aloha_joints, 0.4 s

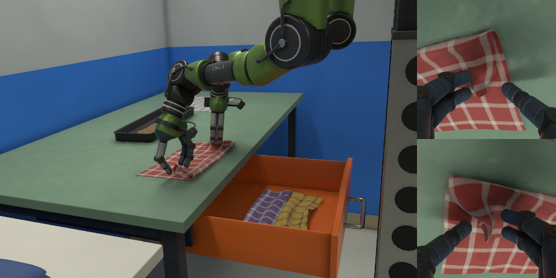R joints -19 -4 86 -32 -78 -82, 435 -136 834, 3 17 -98, -33 93 15, 34, tips 0 -26 146, 12 25 146, -12 25 147. L joints -21 -2 82 -33 -77 -83, 452 116 832, 4 -17 -98, 39 91 -14, 34, tips 0 26 145, 12 -25 146, -12 -25 146. Torso joints 789. Base. Camera -48 1023 1204, 39 -88 -28, -92 -39 -5
[-0.373, -0.026, 1.436, -0.569, -1.342, -1.443, 0.27, 0.000, 0.026, 0.145, 0.012, -0.025, 0.146, -0.012, -0.025, 0.146, -0.335, -0.078, 1.495, -0.560, -1.366, -1.439, 0.27, 0.000, -0.026, 0.146, 0.012, 0.025, 0.146, -0.012, 0.025, 0.147, 0.789, 0.000, 0.000, 0.000]

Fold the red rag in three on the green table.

[-0.353, 0.006, 1.490, -0.559, -1.404, -1.506, 0.27, 0.000, 0.027, 0.145, 0.012, -0.025, 0.146, -0.012, -0.025, 0.146, -0.319, -0.043, 1.548, -0.551, -1.432, -1.500, 0.27, 0.000, -0.026, 0.146, 0.012, 0.025, 0.146, -0.012, 0.025, 0.147, 0.789, 0.000, 0.000, 0.000]
